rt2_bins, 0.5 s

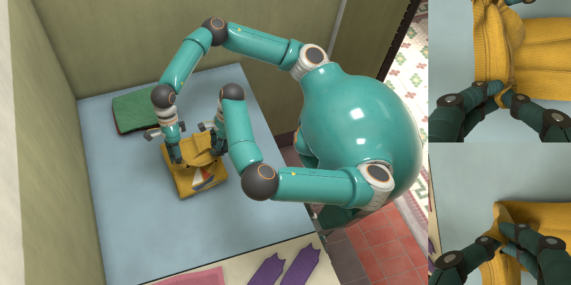R 564 -58 149, -3 39 -92, 14 -91 -39, 0, tips 0 -3 146, 12 6 147, -12 8 147. L 438 -68 148, 26 13 -96, 8 -99 -11, 0, tips 0 9 145, 12 -4 146, -12 -6 147. Base. Camera 598 665 1340, -12 -53 -84, -97 23 -2

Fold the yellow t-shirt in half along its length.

0 132 98 119 143 125 135 255 128 128 128 128 128 128 128 128 128 132 97 118 142 130 124 255 128 128 128 128 128 128 128 128 128 128 128 128
